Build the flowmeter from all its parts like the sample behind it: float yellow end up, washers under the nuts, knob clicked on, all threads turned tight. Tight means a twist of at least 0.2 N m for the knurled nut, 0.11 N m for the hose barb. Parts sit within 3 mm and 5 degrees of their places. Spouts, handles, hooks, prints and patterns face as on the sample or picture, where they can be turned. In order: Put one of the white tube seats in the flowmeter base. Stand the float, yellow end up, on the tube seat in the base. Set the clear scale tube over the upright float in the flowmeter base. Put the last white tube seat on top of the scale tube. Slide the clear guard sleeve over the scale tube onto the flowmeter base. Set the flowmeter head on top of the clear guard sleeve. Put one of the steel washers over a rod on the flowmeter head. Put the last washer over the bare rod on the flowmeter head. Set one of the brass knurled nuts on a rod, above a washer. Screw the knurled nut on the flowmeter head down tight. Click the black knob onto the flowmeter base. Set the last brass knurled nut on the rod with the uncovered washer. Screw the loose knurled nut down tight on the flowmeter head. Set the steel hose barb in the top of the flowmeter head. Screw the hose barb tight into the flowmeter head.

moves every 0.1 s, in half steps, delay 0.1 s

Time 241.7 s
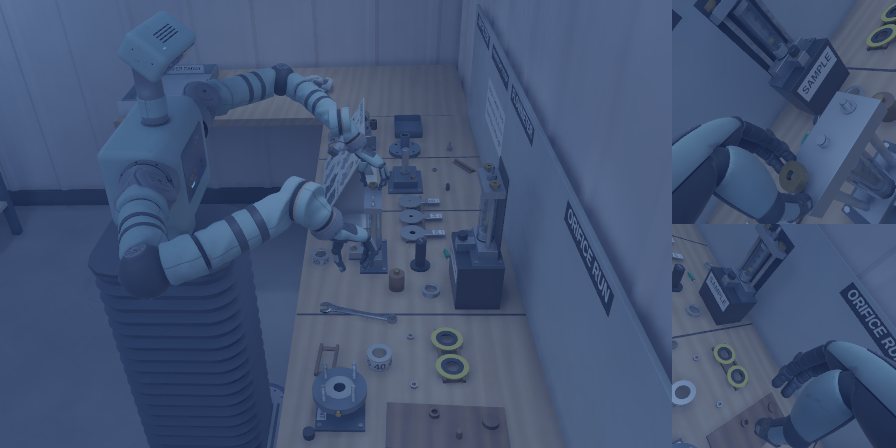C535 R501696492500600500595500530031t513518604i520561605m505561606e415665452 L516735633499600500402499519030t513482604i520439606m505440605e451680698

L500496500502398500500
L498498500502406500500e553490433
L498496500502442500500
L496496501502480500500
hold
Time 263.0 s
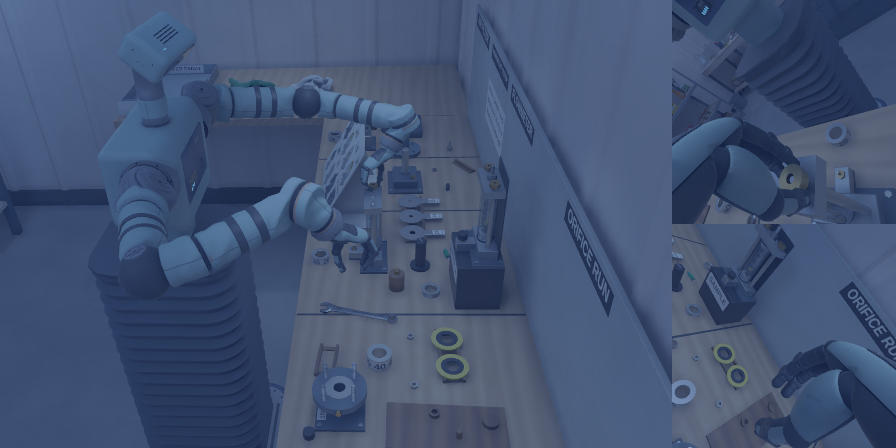C535 R501696491500600500595500530031t513518604i520561605m505561606e414665452 L516735632499600499581501559018t513478605i520447606m505447605e470686668

Lt500493498i499505498m500504498
L499498504502496500500t501500500i501500500m500501500
L499498504502492500500t501501500i500499500m500499500
L497498507500488500500t501502500i500499500m500499500
L497498505500466500500t500503500i499498500m500498500
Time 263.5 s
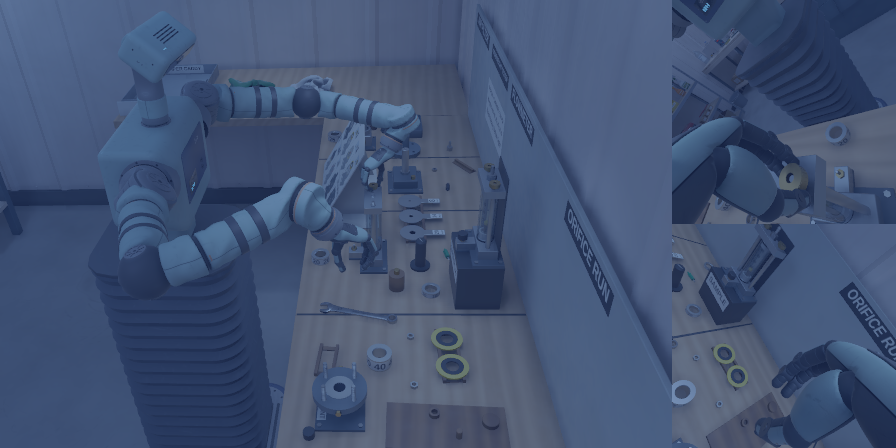C535 R501696491500600500595500530031t513518604i520561605m505561606e414665452 L517735632499600500579500561021t512479605i521445606m505446606e470686668

L496498503500428500500t500503500i500498500m500498500
L497498505500404498500t500503500i500494499m500494499e455504588
L497496505500398498500t500501500i500496499m500496499
L496496503500398500500m501497499
L498496502500396500500
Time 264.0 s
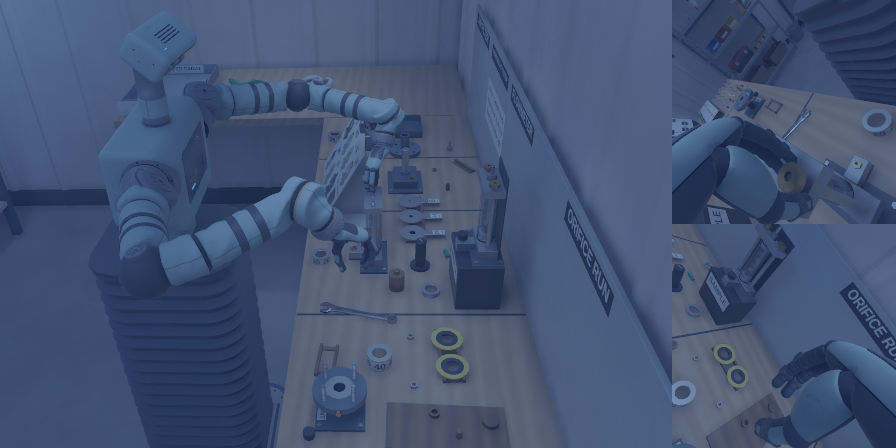C535 R501696492500600500595500530031t513518604i520561605m505561606e414665452 L517735632500600501526499597029t513482605i520440605m505440605e461686686

L498498500498396498500
L498498498498398498500i500501500
L498496498498398498500
L498496500498398498500
L496496499498400498500
